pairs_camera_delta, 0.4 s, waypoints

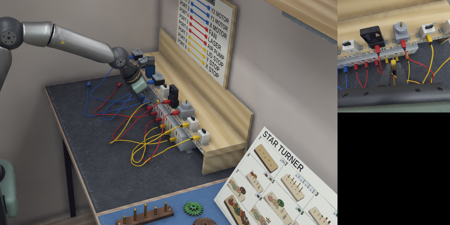R -60 -48 1638, 51 62 59, 28 53 -80, 11. Camera 1025, 4 -84 -54

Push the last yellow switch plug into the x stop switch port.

position x=-15 y=-38 z=+83 rotation rx=+0.3 ry=-4.1 rz=-3.0 grip=-11
